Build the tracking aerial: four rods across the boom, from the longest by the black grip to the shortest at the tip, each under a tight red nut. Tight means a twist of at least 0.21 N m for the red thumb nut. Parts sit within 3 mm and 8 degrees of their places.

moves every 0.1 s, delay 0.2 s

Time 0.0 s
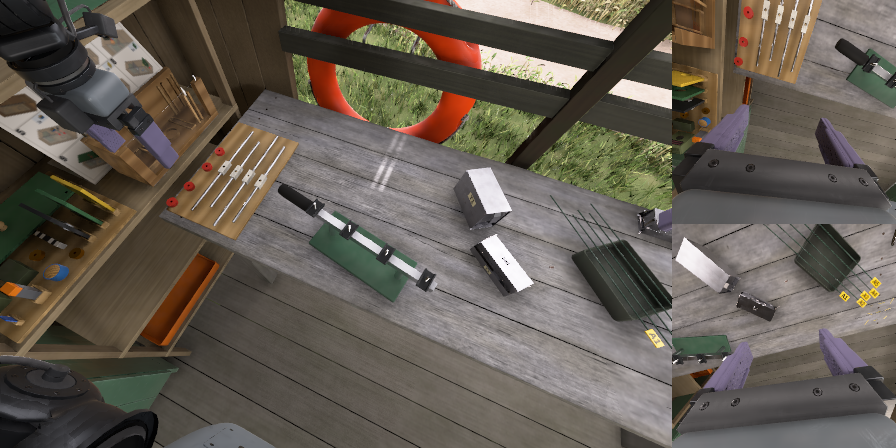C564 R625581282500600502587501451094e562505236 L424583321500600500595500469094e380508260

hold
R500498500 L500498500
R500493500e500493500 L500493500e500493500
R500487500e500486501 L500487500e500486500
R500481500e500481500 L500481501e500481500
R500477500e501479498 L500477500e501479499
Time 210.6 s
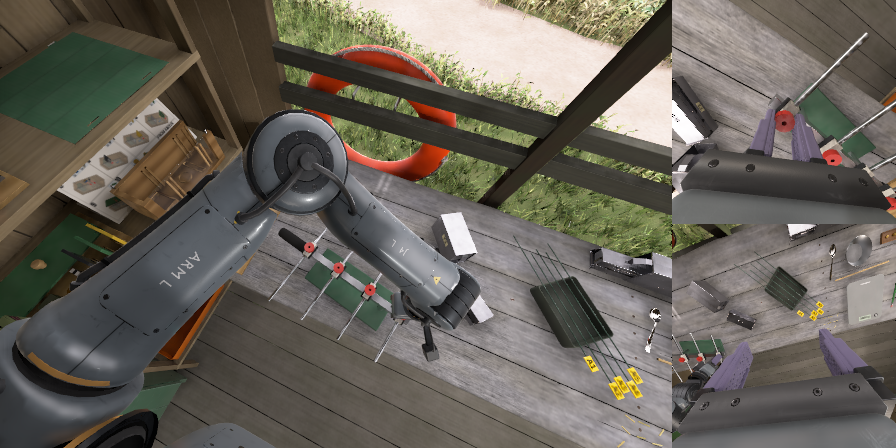C564 R660581267500600502587501451094e591512226 L544672271500600500400500507026e490556293

L500499500
L501493501
L500482500
L498469500501495498530
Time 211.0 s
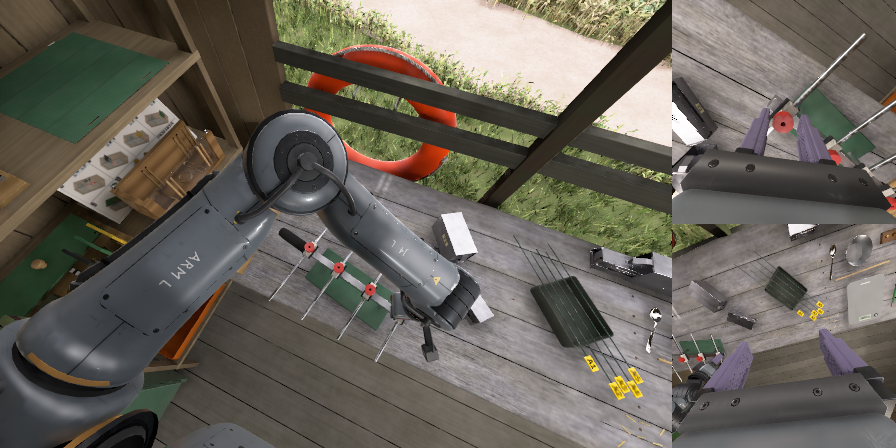C564 R660581267500600502587501451094e591512226 L544672270500600500400500508040e490555293

L495459500502485495500
L485458500502476491500
L473462499502470488500
L464468498501467486500
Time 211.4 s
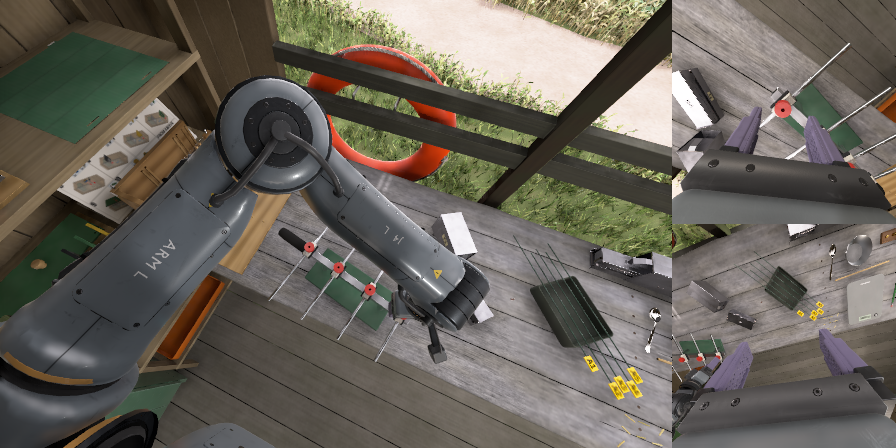C564 R660581267500600502587501451094e591512226 L542657270506600502400506493070e481545298

L460474498499467485500
L464481498498470486500
L473486498497474488500
L484492499497483492500
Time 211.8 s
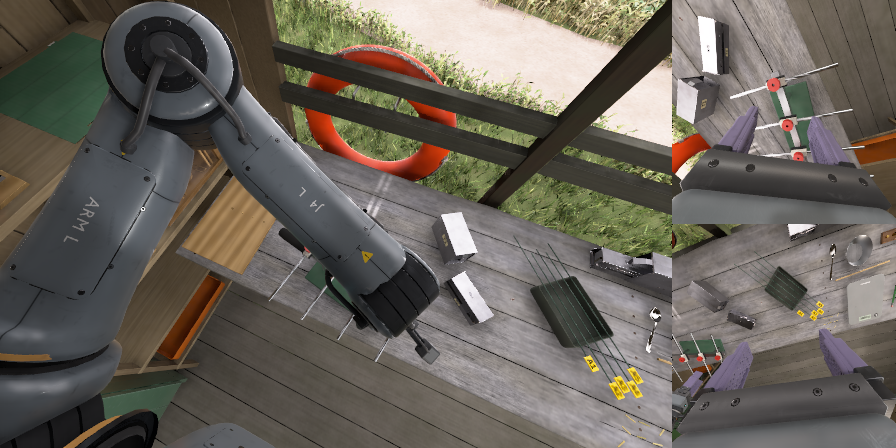C564 R660581267500600502587501451094e591512226 L526644270524596510419526447070e461539306

L494497500499493496500
L499499500500498499500
L500500499
hold
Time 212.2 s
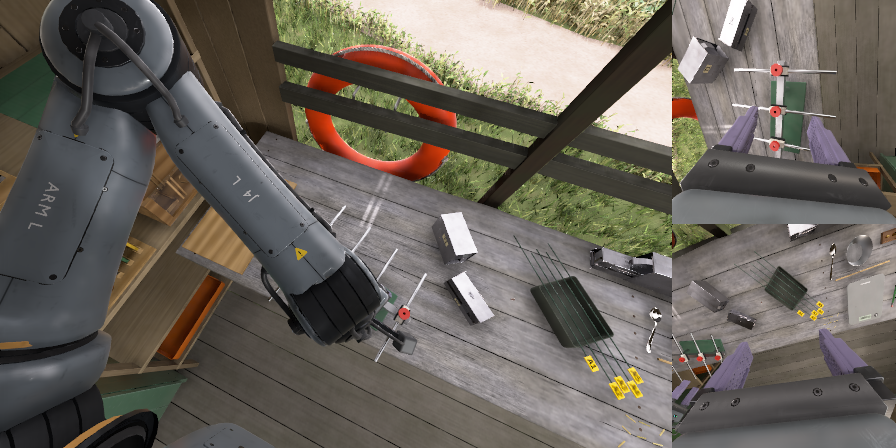C564 R660581267500600502587501451094e591512226 L521640269532594514435532431070e456539308

hold
hold
hold
hold
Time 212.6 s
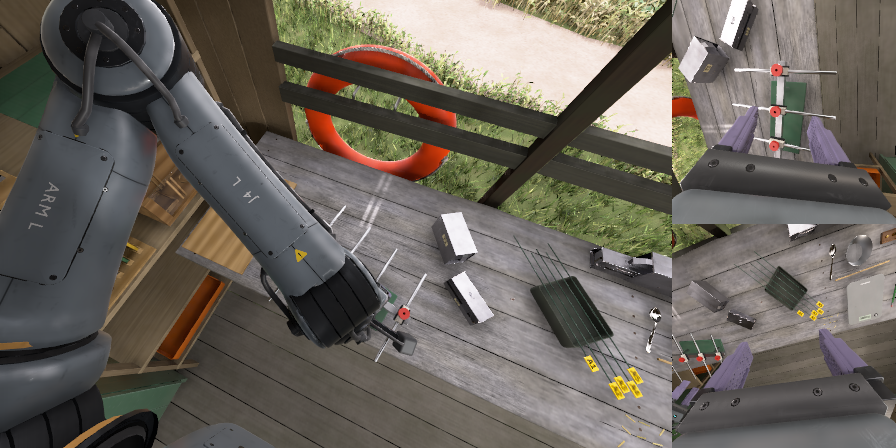C564 R660581267500600502587501451094e591512226 L520640269532594514435532431070e456539308

hold
hold
hold
hold
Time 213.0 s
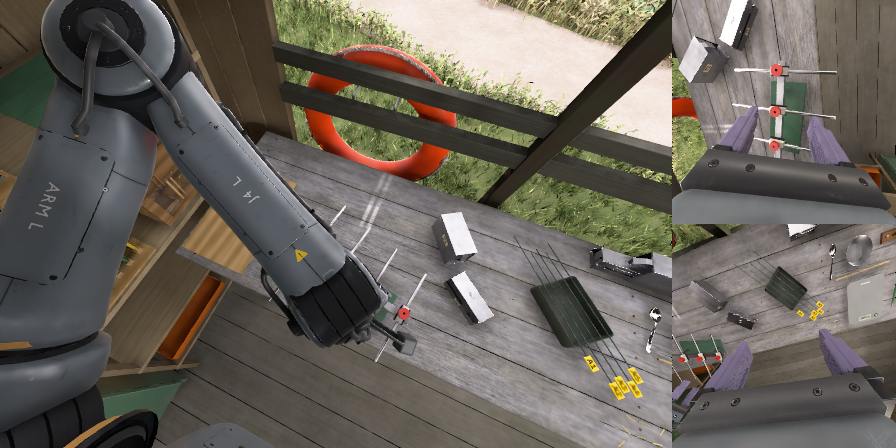C564 R660581267500600502587501451094e591512226 L520641269532594514435532431070e456539308

hold
hold
hold
hold
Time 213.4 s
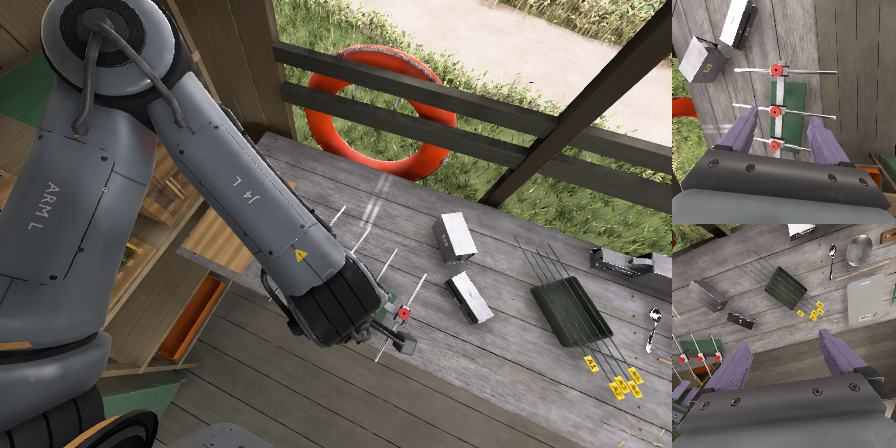C564 R660581267500600502587501451094e591512226 L520641269532594514435532431070e456539308

done
